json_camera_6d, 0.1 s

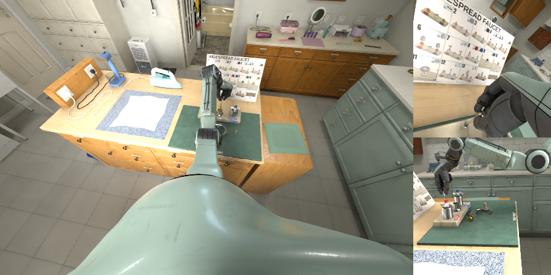R 100 -264 920, 0 56 83, 78 -52 35, 6, tips 20 45 148, 31 70 149, 8 70 149, -13 52 68. Camera 762, 0 -56 -83
{"arm": {"position": [0.100, -0.264, 0.920], "rotation": [-0.627, -0.647, 0.434, 0.779, -0.519, 0.353], "gripper": 0.006, "thumb": [0.020, 0.045, 0.148], "index": [0.031, 0.070, 0.149], "middle": [0.008, 0.070, 0.149], "ring": [-0.013, 0.052, 0.068]}}

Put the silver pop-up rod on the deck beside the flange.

{"arm": {"position": [0.100, -0.257, 0.930], "rotation": [-0.627, -0.647, 0.434, 0.779, -0.519, 0.352], "gripper": 0.000, "thumb": [0.020, 0.053, 0.146], "index": [0.030, 0.066, 0.148], "middle": [0.008, 0.066, 0.148], "ring": [-0.013, 0.052, 0.068]}}
